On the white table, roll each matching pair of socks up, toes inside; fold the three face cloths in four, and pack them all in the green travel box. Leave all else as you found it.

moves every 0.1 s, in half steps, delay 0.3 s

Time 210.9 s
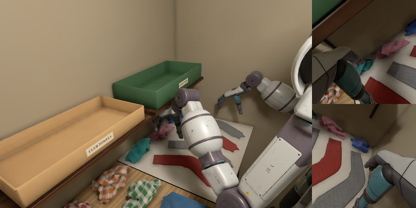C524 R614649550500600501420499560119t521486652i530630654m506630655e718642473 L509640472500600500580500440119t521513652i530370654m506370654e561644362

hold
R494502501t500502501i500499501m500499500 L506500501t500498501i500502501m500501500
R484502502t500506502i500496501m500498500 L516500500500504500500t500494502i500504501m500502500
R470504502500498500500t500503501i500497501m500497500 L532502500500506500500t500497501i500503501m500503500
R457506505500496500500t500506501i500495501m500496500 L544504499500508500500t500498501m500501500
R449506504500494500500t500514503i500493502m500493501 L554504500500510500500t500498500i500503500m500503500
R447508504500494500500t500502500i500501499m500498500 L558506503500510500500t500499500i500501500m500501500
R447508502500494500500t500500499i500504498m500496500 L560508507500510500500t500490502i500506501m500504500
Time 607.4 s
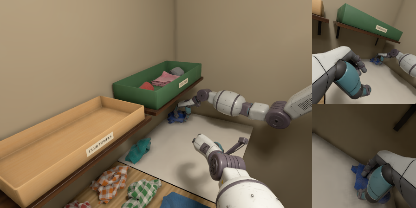C524 R537675574484598510415481549042t521527653i530589654m505589654e654627483 L552631425541560569574521437041t521473653i530412655m506412655e558600257

hold
hold
hold
hold
R498510502
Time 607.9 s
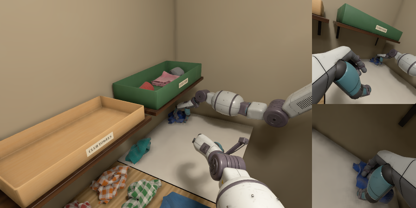C524 R537677574486599508415484550041t521528653i530589654m506589654e652625483 L552631425541560569574521437041t521473653i530412655m506412655e558600257

R496512502500500502500t500504500i500498500m500499500
R496514502502500502500t500509499i500495500m500498500
R496516502502500502500t501513498i500493499m500497500 L498500502
R494516503502500504500t501512498i500494499m500496500
R494516503502500504500t501508499i500495499m500496500
R496514504502500504500t500505499i500496499
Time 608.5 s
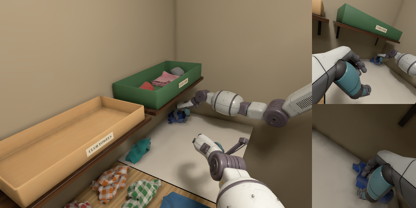C524 R536677574485599509415483550032t522533652i529585654m506587654e652625483 L552631425541560569574521437041t521473653i530412655m506412655e558600257

R496512502502500502500t500504500i500496500m500497500
R496512502502500504500i500497500
R496512502502500504500t500503500i500497500m500498500
R498512502502500504500t500503499i500497499m500498500
R496512502m500498501
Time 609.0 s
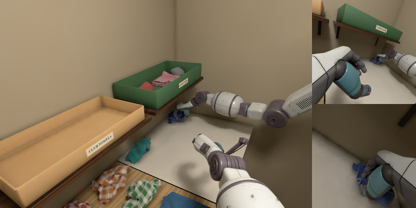C524 R535678575482598511416479549016t522543651i529578653m506581653e652626483 L552631425541560569574521437041t521473653i530412655m506412655e558600257

R496512502502500502500t500503500i500498500
R496512502502500504500m500499501
R498512502502500504500m500500501
R496512502502500504500t500503500i500497500m500499501
hold
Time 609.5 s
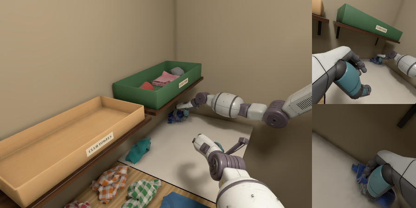C524 R534678576479597513416475549010t523546651i529575653m506577653e652626482 L552631425541560569574521437041t521473653i530412655m506412655e558600257

Rt500503499m500498500
Rt500504499i500497499m500498500
Ri500497499
hold
Rt500504499
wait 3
R502498498
R507484493500498500500
R516470482t500504499i500497499
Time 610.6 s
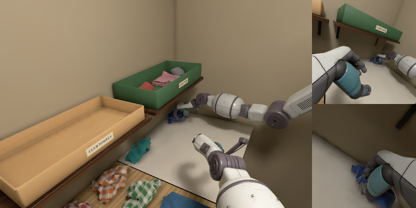C524 R533678576477596514417473549007t523547651i529573653m506575653e652627482 L552631425541560569574521437041t521473653i530412655m506412655e558600257

R524464471500500502500t500504499m500498500
R531472455
R533480443500502500500t500504499i500497500
R534486434e542542449
R535488428
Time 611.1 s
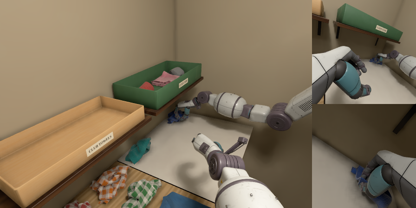C524 R537672571476596514417472548005t522548651i529573653m506574653e659632478 L552631425541560569574521437041t521473653i530412655m506412655e558600257

R535488426498502500500t500505499i500496499m500498500
R533486425
R531484427i500496499
R531484429500500498500t500506498i500495499m500498499
R530482431e541522463
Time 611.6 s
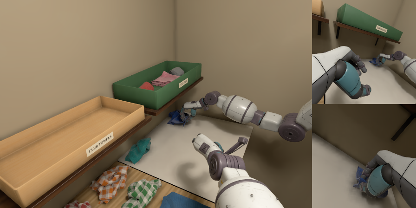C524 R545667554476596514418472549005t522548651i530572653m506573653e670641465 L552631425541560569574521437041t521473653i530412655m506412655e558600257

R531482429498502498500m500497499e555514480
R531482427e554512482
R529478427t500507498
R529482427498500500500
R524476430
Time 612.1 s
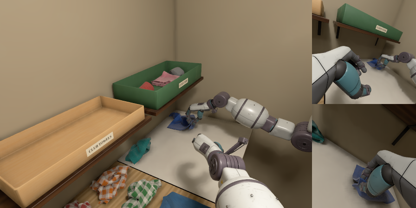C524 R552663536477596515418473550004t522548652i530571654m506572653e682646457 L552631425541560569574521437041t521473653i530412655m506412655e558600257

R522476434i500495498
R519474438500500500500e526506481
R515472443e532500504
R512468451e523498507
R507460457e506500499
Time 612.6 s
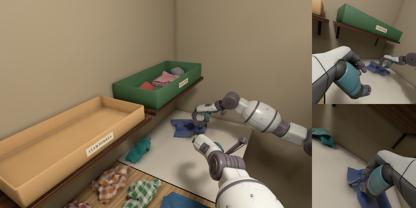C524 R559657518476596514418472551004t522548652i530571654m506572654e689650448 L552631425541560569574521437041t521473653i530412655m506412655e558600257

R503454456e493502489
R501448456e487502490
R501440460e481502494
R500432464500500500500e476500501
R500430466e475498509
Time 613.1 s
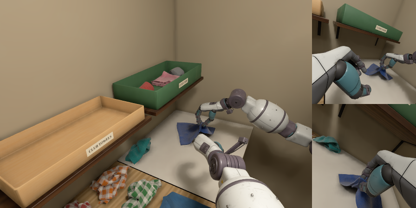C524 R561647506476596515418472551004t522548652i530571654m506572653e691650447 L552631425541560569574521437041t521473653i530412655m506412655e558600257

R500424470e483486542
R499424474500500500500e483482556
R498424480e474484547
R498428484500500500500e460490530
R495424489
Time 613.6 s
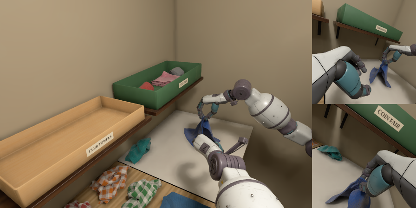C524 R561630497476596515419471551004t522548652i530571654m506572653e686648453 L552631425541560569574521437041t521473653i530412655m506412655e558600257

R495430491500500500500
R497428494
R499426494
R499426494500500502500
R497426494
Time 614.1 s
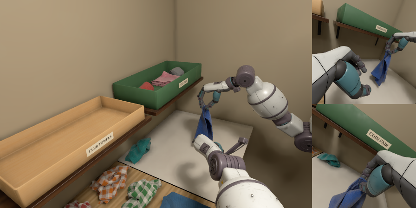C524 R560611494475596516419470551003t522548652i530571654m506572653e675645459 L552631425541560569574521437041t521473653i530412655m506412655e558600257

R498426496
R498426498502500500500
R498438498
R500454498
R500476500
